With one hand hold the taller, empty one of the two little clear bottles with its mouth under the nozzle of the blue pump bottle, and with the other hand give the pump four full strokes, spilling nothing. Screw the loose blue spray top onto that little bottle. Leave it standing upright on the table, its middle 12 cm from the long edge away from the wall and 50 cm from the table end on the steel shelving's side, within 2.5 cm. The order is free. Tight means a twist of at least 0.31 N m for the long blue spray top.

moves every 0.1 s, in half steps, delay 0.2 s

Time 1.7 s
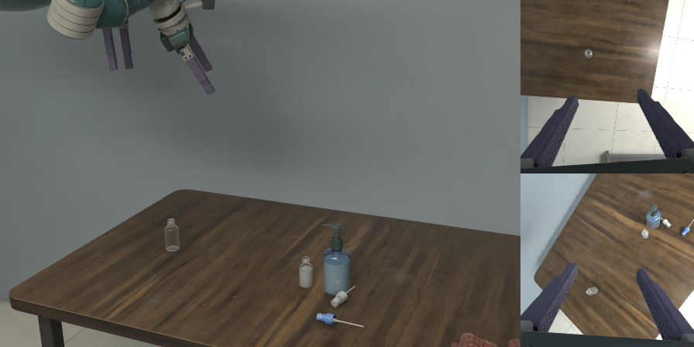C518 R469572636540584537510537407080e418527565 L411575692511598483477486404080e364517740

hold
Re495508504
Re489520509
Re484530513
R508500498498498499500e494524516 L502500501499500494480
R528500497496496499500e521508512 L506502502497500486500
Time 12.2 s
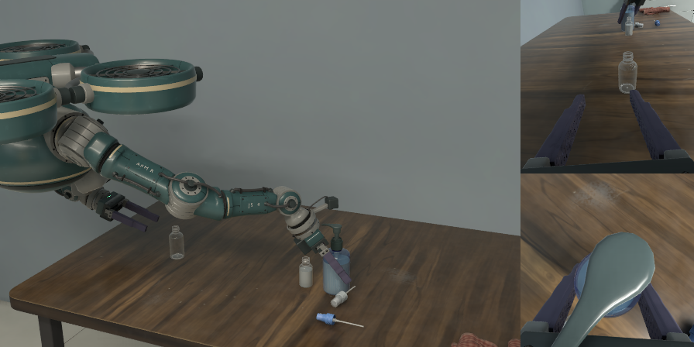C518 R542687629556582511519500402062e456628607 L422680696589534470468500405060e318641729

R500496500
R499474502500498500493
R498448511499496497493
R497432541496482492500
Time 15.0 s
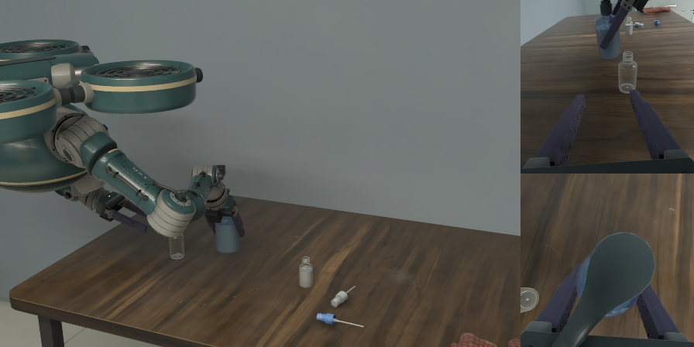C518 R474681680519582554595500468059e449633594 L422680696589534470468500405060e318641729

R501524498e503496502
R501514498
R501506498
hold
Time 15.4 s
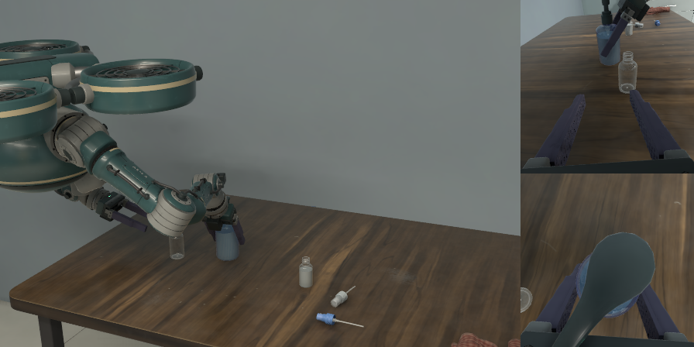C518 R474687680519582554595500468059e449632594 L422680696589534470468500405060e318641729

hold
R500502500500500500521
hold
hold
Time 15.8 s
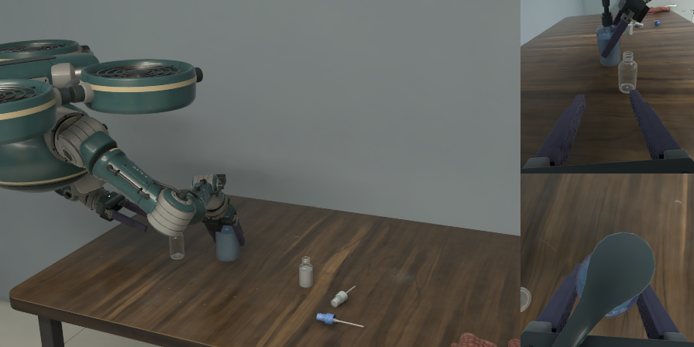C518 R474687680519582554595500468059e449632594 L422680696589534470468500405060e318641729

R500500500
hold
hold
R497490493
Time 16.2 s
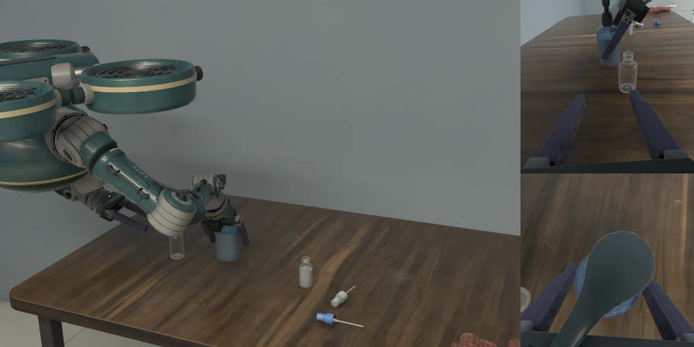C518 R474687680519582554595500468080e449632594 L422680696589534470468500405060e318641729

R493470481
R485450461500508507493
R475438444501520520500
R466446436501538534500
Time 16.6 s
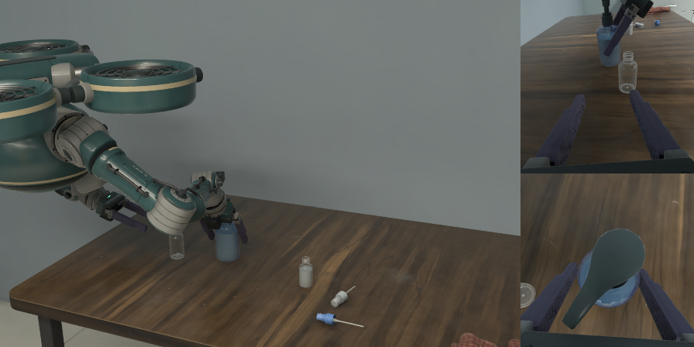C518 R473682677518582554594501466080e450628590 L422680696589534470468500405060e318641729

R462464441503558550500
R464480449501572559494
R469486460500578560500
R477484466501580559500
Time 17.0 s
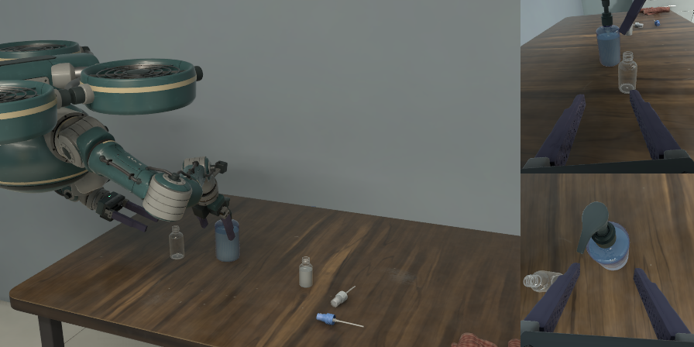C518 R466673665512586550572528436070e449617581 L422680696589534470468500405060e318641729

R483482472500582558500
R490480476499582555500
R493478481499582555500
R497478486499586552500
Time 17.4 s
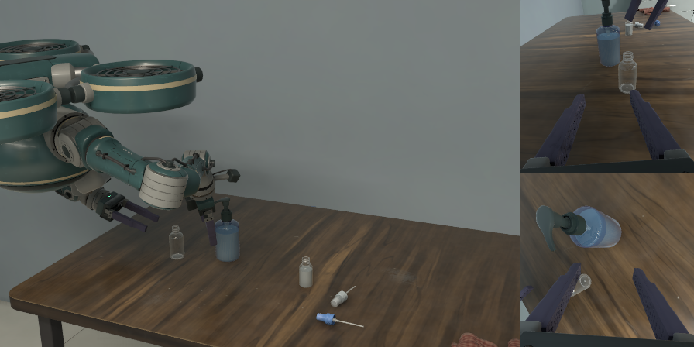C518 R462670659504589546512545412070e449611577 L422680696589534470468500405060e318641729

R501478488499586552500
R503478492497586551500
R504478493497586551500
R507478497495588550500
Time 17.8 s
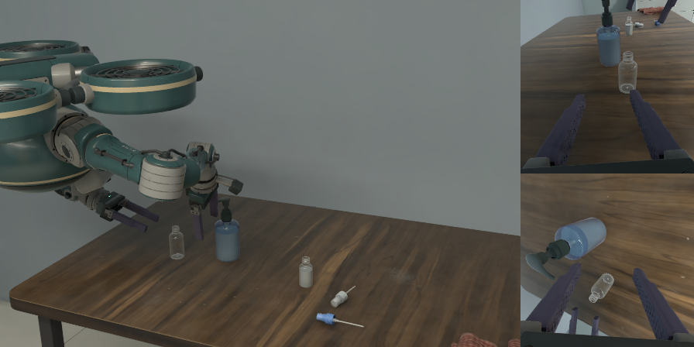C518 R462665656498589545446537424070e448606576 L422680696589534470468500405060e318641729

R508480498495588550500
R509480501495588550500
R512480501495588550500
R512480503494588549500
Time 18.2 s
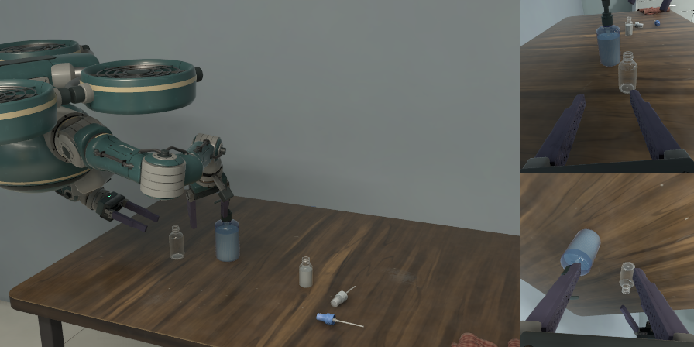C518 R464661656494589545405508471070e449607577 L422680696589534470468500405060e318641729

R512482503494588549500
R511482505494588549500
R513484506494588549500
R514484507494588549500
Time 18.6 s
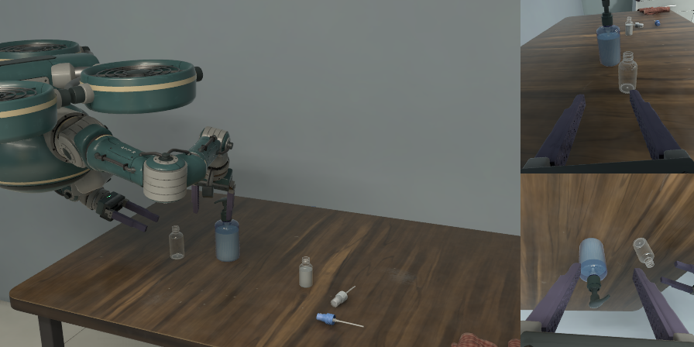C518 R466657657491589546408475531070e450608578 L422680696589534470468500405060e318641729

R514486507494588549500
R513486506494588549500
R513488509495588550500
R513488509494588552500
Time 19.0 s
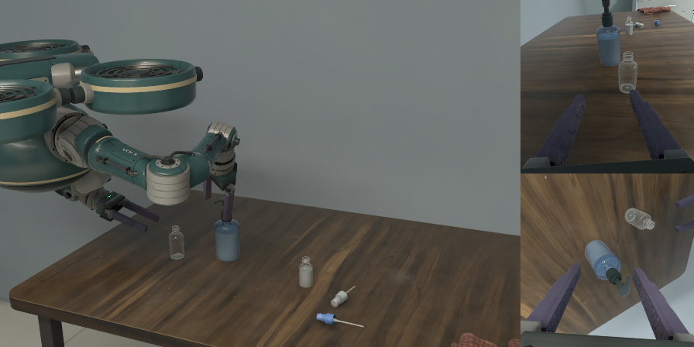C518 R469654658490587548455453576070e451610580 L422680696589534470468500405060e318641729

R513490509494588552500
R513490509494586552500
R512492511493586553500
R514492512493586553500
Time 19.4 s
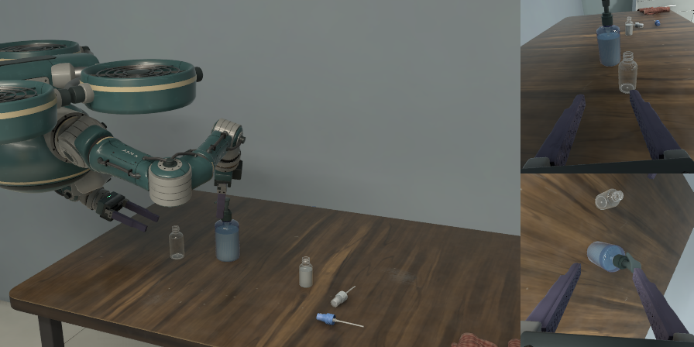C518 R471652660489585551523452585070e452611581 L422680696589534470468500405060e318641729

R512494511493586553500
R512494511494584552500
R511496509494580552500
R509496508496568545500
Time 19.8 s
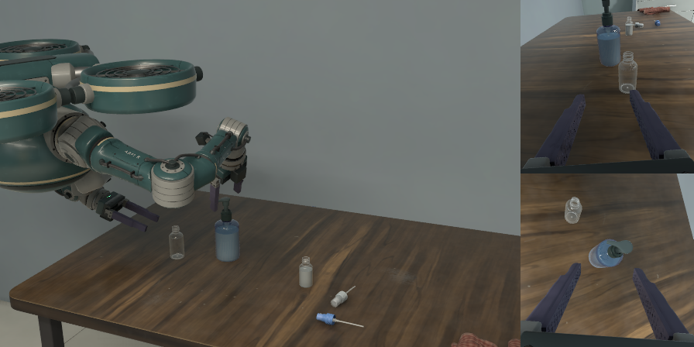C518 R474651662489584554580475555070e453613583 L422680696589534470468500405060e318641729

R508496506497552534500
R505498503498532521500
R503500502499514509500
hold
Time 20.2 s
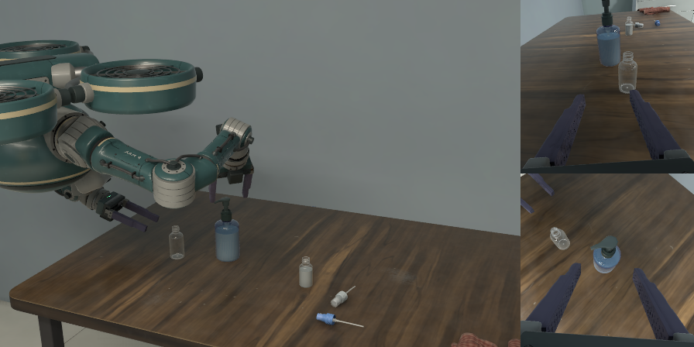C518 R475650663489582556598499521070e453613584 L422680696589534470468500405060e318641729

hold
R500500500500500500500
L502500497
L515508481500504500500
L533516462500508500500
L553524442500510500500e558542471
